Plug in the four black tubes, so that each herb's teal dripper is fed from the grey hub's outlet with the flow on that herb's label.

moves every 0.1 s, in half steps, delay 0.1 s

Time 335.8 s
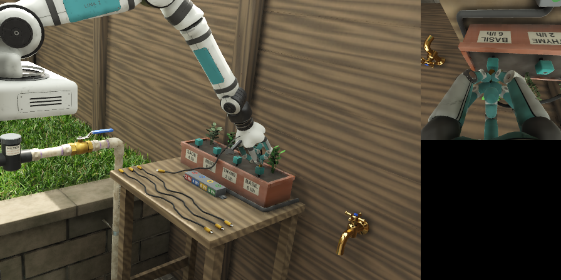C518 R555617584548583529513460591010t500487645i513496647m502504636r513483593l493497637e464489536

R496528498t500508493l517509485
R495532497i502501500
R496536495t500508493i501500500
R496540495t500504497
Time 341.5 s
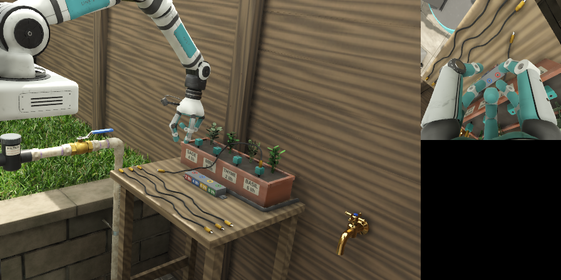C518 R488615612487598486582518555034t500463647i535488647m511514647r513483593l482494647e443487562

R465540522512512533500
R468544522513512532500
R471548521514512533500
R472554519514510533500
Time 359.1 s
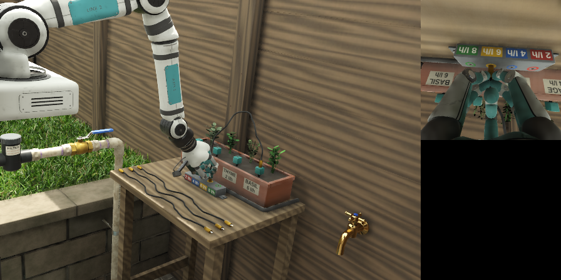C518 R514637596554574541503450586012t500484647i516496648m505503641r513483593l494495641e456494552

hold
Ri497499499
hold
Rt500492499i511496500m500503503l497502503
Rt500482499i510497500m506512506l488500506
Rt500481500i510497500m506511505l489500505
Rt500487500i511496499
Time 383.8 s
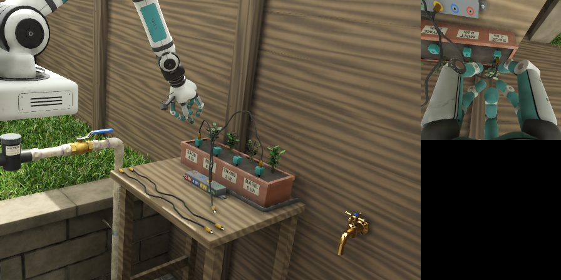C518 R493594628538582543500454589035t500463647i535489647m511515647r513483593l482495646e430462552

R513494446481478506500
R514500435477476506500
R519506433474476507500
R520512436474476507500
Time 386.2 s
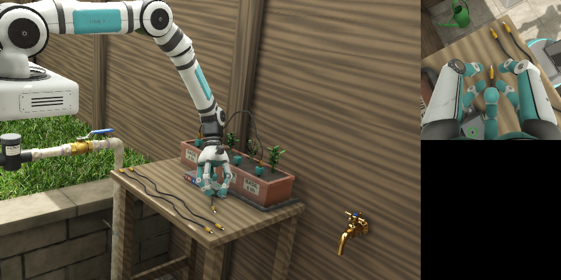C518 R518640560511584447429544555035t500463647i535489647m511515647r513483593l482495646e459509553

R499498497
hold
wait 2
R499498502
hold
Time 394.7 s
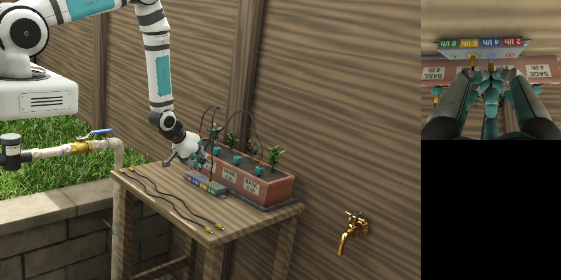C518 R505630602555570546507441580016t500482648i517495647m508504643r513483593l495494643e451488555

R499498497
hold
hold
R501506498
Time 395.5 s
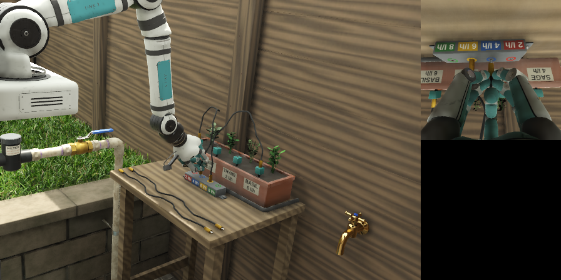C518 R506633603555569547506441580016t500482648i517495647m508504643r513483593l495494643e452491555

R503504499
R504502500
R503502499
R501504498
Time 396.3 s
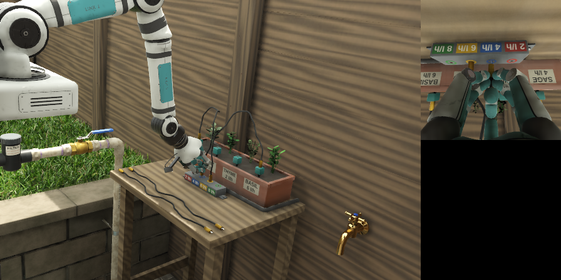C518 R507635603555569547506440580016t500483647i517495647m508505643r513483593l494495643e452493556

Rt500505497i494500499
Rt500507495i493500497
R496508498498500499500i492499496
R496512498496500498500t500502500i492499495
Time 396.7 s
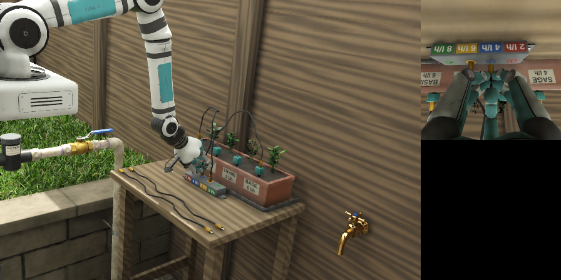C518 R507635603555569547506441580014t500485646i516496648m507505643r513483593l494495643e452493556

R496516498496500500500t500499501i492498495
Rt500499502i492496495
Rt500498502i492494496m488485485l519507485
R501498498500500500500t500500501i493492497
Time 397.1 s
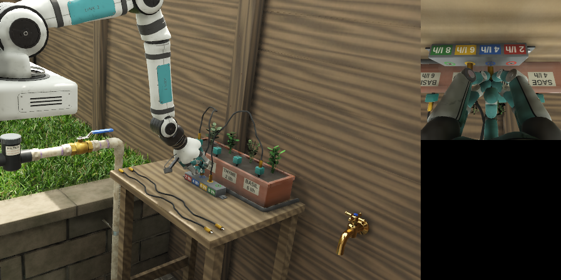C518 R507636604555569546506442581014t500484647i515497645m505506642r513483593l494498643e452495557

Rt500501499i493491498m488484484l519506484
Rt500504497i493492499
Rt500506495i494498500
hold
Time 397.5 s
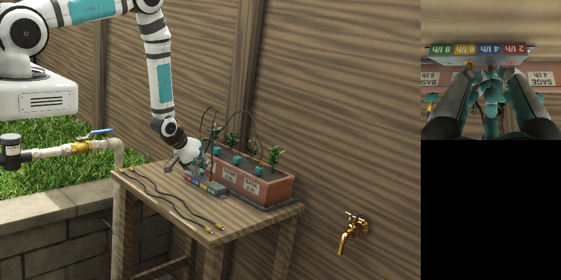C518 R507636604555570546506442581014t500484647i514488646m506504641r513483593l495496642e452494557

Rt500500501i501509500l518508484
Ri503516498
Ri502517497
Ri500518495
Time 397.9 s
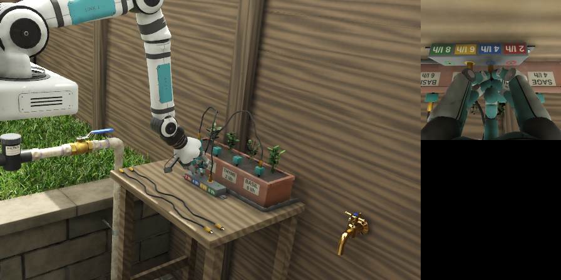C518 R507636604555570546506442581014t500483647i518498647m506504641r513483593l495496641e452494557

Rt500502499i497503498m486486484
Rt500503497i496494500
Rt500504496i495490500
Rt500505495i495492500l518509484
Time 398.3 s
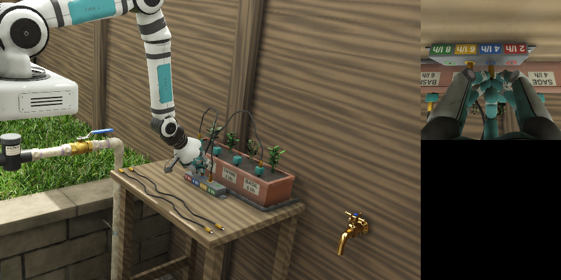C518 R507636604555569546506442581014t500483647i520503647m506503640r513483593l496496641e452494557

R500502496502500501500t500501500
R498506495504500505500t500500501
R499510493504500505500i495497499
R501514494i493495498
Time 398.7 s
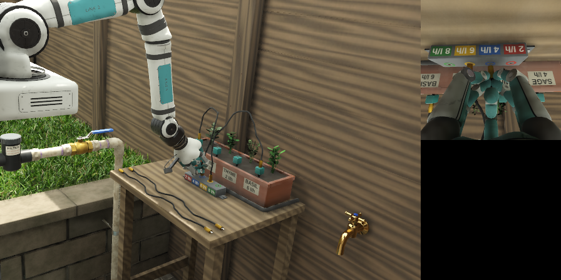C518 R507636604555569547506441580014t500483646i518497647m506503640r513483593l496496641e452494556

R500516496t500502500i492495497
R497518496t500503500i491494496m485487484l518508484
R497522496t500505499i491494496l518508484
R497524496t500505498
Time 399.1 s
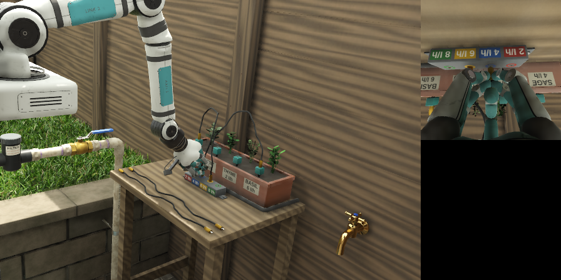C518 R507638604554569548507440579013t500484647i515495647m505505640r513483593l494498641e453496556

R498524495i494498497
R498526495t500502497i498504499
R498526495499500502500t500497501i505506502
R497526494t500495502i508511503
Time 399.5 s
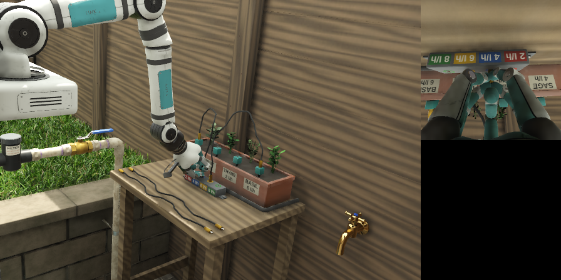C518 R507640604555569548506439579013t500487645i512491645m502509640r513483593l491502641e454498557

R495528493t500494502i506507502
R493532492t500497501i503503501
R493536492t500501500i499497500
R503500499499500502500i497496500
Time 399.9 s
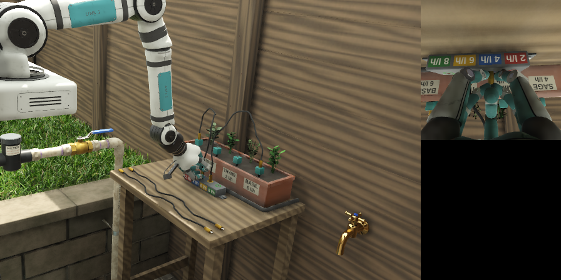C518 R507641603555568549506438579019t500481647i518499648m500512640r513483593l489505641e454500557

R503496499
Ri498498499
Rt500501499i498498498m487484484
Rt500503498i497498497
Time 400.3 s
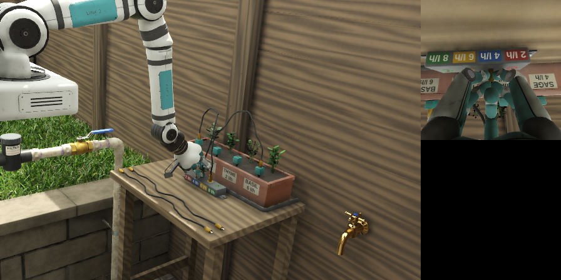C518 R508640604555568549506438578015t500483647i517496648m503508640r513483593l493500640e454498556

Rt500504497i496498497
Rt500505497
Ri495499499
Rt500504499
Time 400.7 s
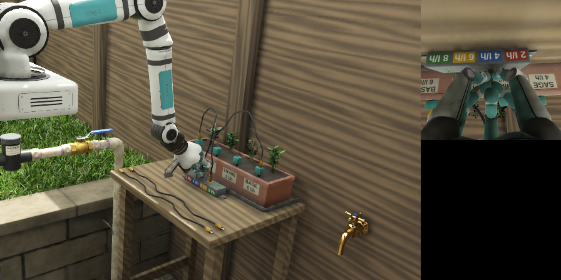C518 R507640604555568549506438579013t500485645i516494646m503508640r513483593l492500640e454498556

R494506494496500503500
R496502495
R496496495
R497492496t500497501i501501500
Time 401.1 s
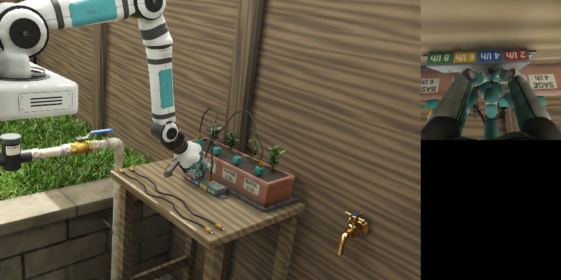C518 R507639604554569548507439579013t500486646i515494646m503508640r513483593l492500640e454498556

R499490497t500495502i502504501m487485484
R499490497t500494502i502506500
Rt500497501i501507499
Rt500501500i498504499
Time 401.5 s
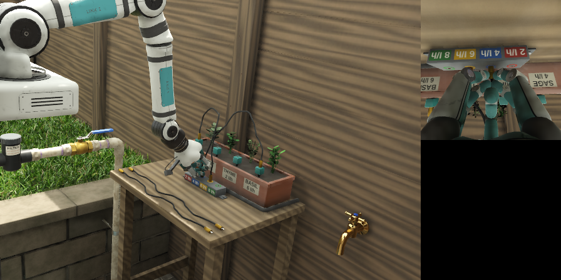C518 R507638604554569548507440580015t500481647i518497647m505505639r513483593l494498640e453496556

Ri498499499
Ri498496500
Rt500502500
R499498497i498496500
Rt500501499i497495499
Rt500502498i496493500
Rt500503497i496492499
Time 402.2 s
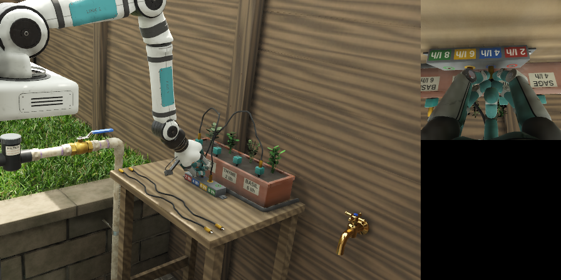C518 R507638604554569548507440580014t500483648i516497647m505505639r513483593l495497640e453496556

Rt500504496i495492499
Rt500500497i500492499m489491492l512505493
Rt500484497i510495499m505510507l488497506
Rt500484497i511500499l488497506
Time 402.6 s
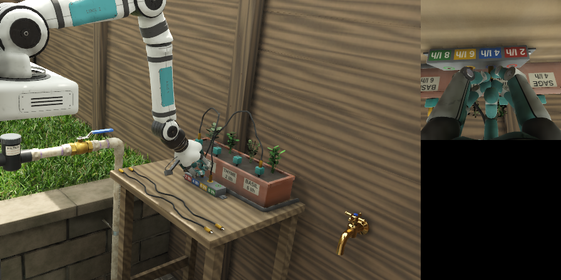C518 R507638604554569548507440580014t500484644i517489647m505505640r513483593l494497641e453496556

Rt500478502i512504499
Rt500489504i514500500
Rt500495504i509498501
hold
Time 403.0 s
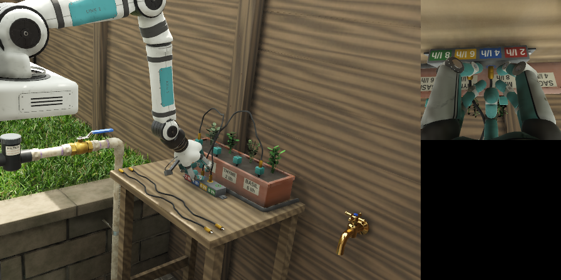C518 R507638604554569548507440580035t500462645i530491646m510514646r513483593l483495646e453496556

Rt500502501
hold
Rt500501500
hold
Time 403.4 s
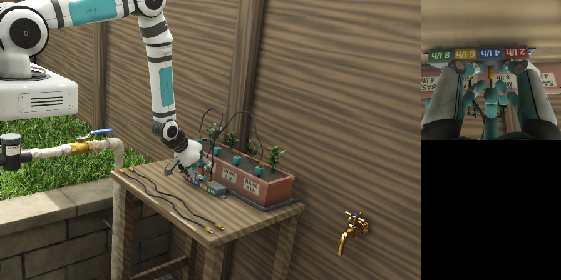C518 R507638604554569548507440580034t500464647i535488647m510515646r513483593l483495646e453496556

hold
R485472485499500502500
R470444471498500504500
R463424458498502504500
R464422452496500503500
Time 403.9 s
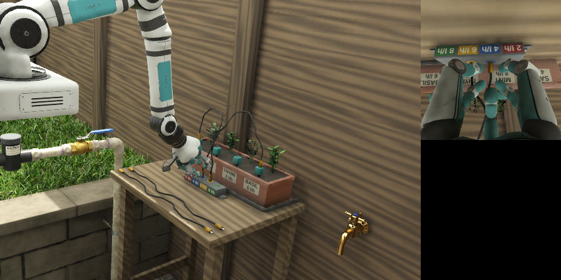C518 R505634602553570547507440580034t500464647i535488647m510515646r513483593l483494646e452489554

R471426448491492504500
R481436447484484505500
R492450451479478505500
R499464454478474504500
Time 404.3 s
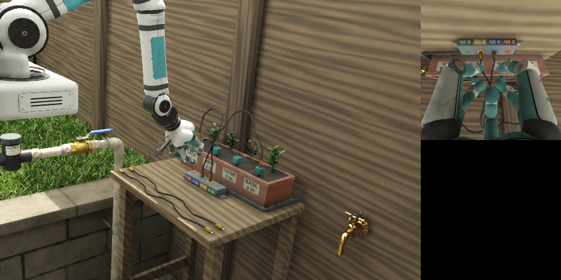C518 R498617591549575545505446584034t500464647i535488647m510515646r513483593l483494646e447472546

R505476457476474503500
R506482458475474500500
R508486459475474500500
R507488461475476500500
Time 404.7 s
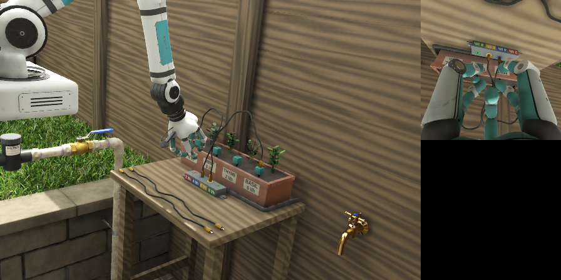C518 R498612581539583539488462592034t500464647i535488647m510515646r513483593l483494646e445463537

R509492462475476500500
R510494464476476499500
R512498464474476498500
R512500464473476499500
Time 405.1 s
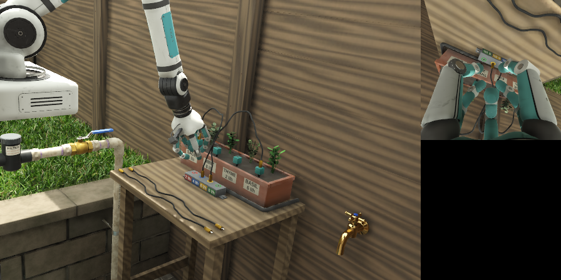C518 R500610573533589530471479593034t500464647i535488647m510515646r513483593l483494646e444460533

R513500466473478499500
R513502466472478497500
R513504466472476497500
R512506465472478497500
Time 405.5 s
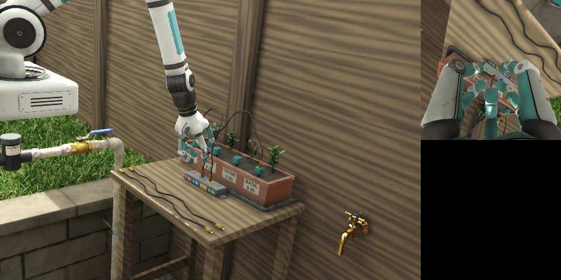C518 R503611566530593519457496590034t500464647i535488647m510515646r513483593l483494646e445460532

R512506465473480499500
R513506466473478499500
R513510466471478498500
R515512467472478497500
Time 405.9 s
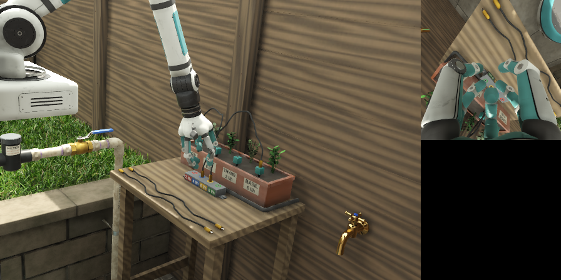C518 R505612559530595505442514580034t500464647i535488647m510515646r513483593l483494646e446462533

R514514469472480497500
R513514466471480498500
R513516466471480498500
R513518466471478498500
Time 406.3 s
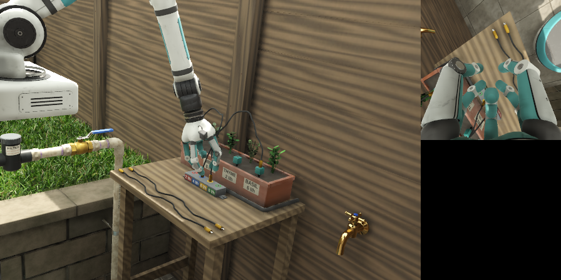C518 R509615552532594490431530565034t500464647i535488647m510515646r513483593l483494646e449466535

R512520468471478498500
R512524468471480498500
R513528466471480498500
R515530467471480498500
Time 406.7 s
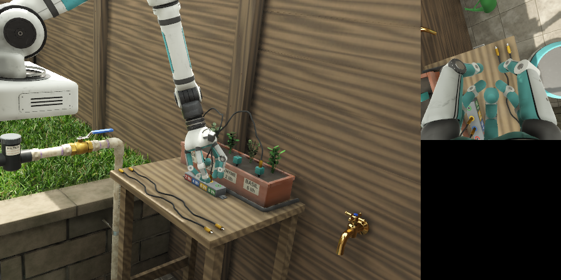C518 R512620543536590473421544543034t500464647i535488647m510515646r513483593l483494646e453472538

R513534466471480498500
R512538468470480500500
R511548470470480500500
R511556474473480499500
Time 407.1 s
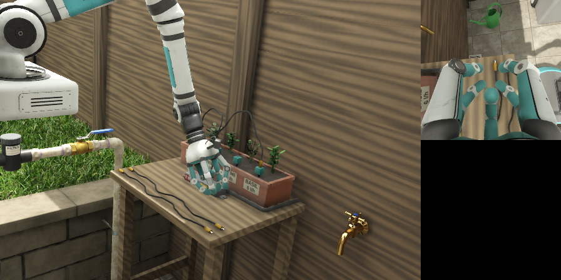C518 R516628536541582461416551520034t500464647i535488647m510515646r513483593l483494646e457482541

R509556480482488500500
R505550487493496501500
R501530494
hold
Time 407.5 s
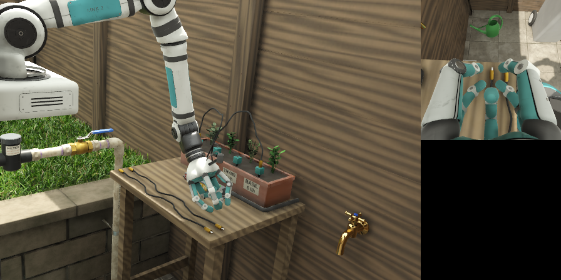C518 R518640532544577453415552504034t500464647i535488647m510515646r513483593l483494646e462495544

R498498499
hold
R499502497500502500500
R501516498500504500500
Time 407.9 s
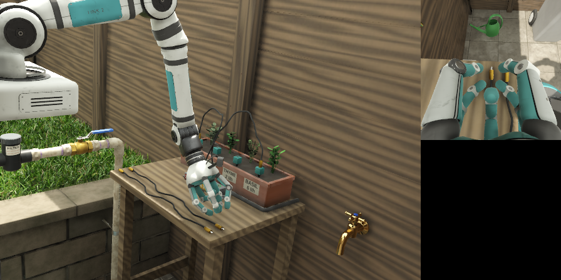C518 R518641532544577454415552505034t500464647i535488647m510515646r513483593l483494646e462496544

R500530500500508500500
R498534499
R498532499
R499524497
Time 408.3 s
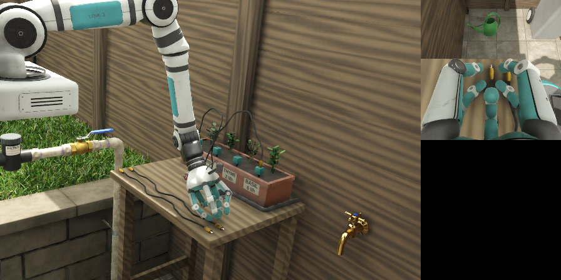C518 R518647532542577452415552508034t500464647i535488647m510515646r513483593l483494646e463502545

R499518497
R499512497
R498510499
Rm500504502l497502502
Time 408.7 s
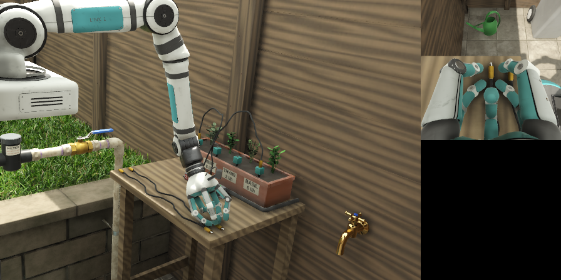C518 R518651532543576452415552508033t500464647i535488647m511513646r513483593l484493646e464506545

Rm499507503l495504503
Rm497510504l492507504
Rm495513505l489508504
Rm487496499l506510500
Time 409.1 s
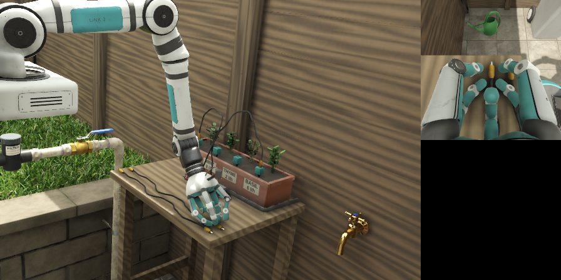C518 R518651532543576452415553508034t500464647i535488647m512513646r513483593l485493646e464506546

Rm484486488l519511487
Rm485487487
Rm493494493l509505493
Rm487490489l513509489
